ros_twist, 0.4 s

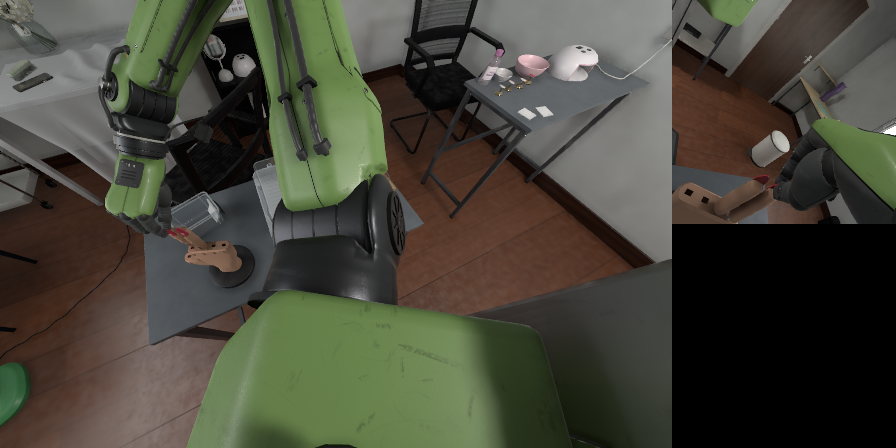R 411 -218 987, 20 17 -96, -7 98 16, 0, tips 15 42 124, 17 54 126, 6 45 62, -10 43 56. Base. Head -82 60. Camera 59 -65 1361, 7 -49 -87, -99 -14 0

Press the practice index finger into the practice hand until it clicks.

twist: {linear: {x: 0.002, y: 0.003, z: 0.014}, angular: {x: 0.00, y: 0.00, z: 0.01}}
gripper: {position: 0.000}
thumb: {thumb_x: 0.000, thumb_y: 0.000, thumb_z: 0.000}
index: {index_x: 0.000, index_y: 0.000, index_z: 0.000}
middle: {middle_x: 0.000, middle_y: 0.000, middle_z: 0.000}
ring: {ring_x: 0.000, ring_y: 0.000, ring_z: 0.000}
cmd_vel: {linear: {x: 0.000, y: 0.000}, angular: {z: 0.000}}
head: {pan: 0.00, tilt: 0.00}
